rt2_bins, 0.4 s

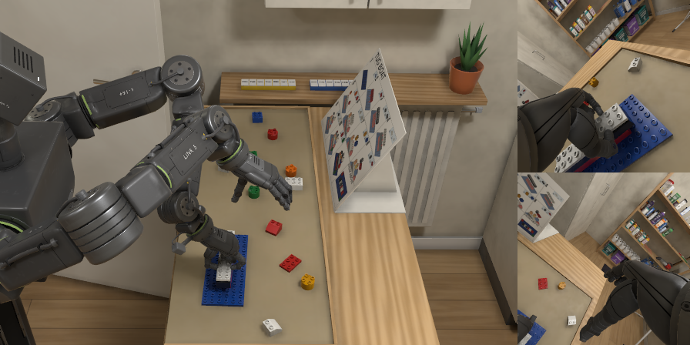R 537 -10 331, 0 0 -100, 100 0 0, 81, tips 13 -10 103, 18 89 104, 3 90 105, -11 90 102, -24 88 86. L 458 49 59, 0 0 -100, -100 3 0, 17, tips 14 -19 91, 14 -58 91, 6 -38 53, -9 -36 47, -18 -35 43. Base. Camera 529 -952 1172, 0 77 -64, 100 1 1

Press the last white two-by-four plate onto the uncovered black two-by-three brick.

0 128 128 128 128 128 128 0 128 128 128 128 128 128 128 128 128 128 128 128 128 128 128 128 129 125 128 128 128 251 128 128 128 128 128 128 128 128 128 128 128 128 128 128 128 128 128 128
